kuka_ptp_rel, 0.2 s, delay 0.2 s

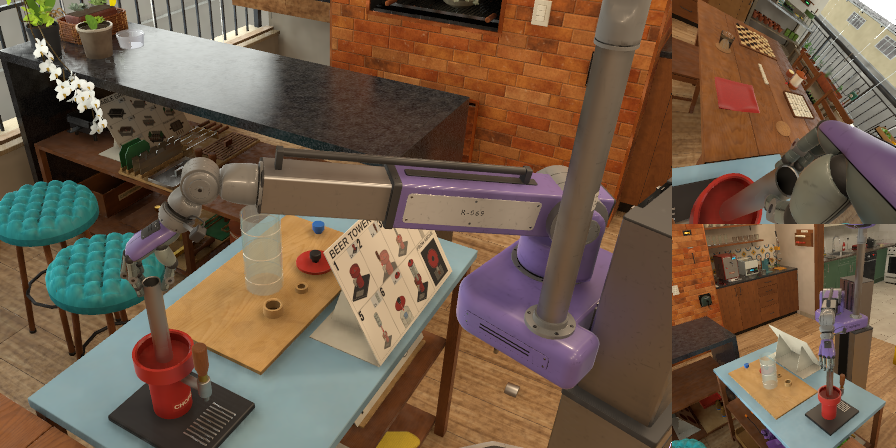R joints -53 98 208 4 -62 -6, 501 649 330, -1 0 -100, 52 86 -1, 26, tips 15 27 121, 21 69 123, 3 68 123, -13 65 120, -27 67 108. Torso joints 712. Base. Camera -422 1083 1096, 60 -59 -54, -70 -72 1

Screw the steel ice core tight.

PTP_REL {A1 -3.05, A2 -0.22, A3 19.7, A4 -12.47, A5 -8.67, A6 23.92}
GRIP(11.6)
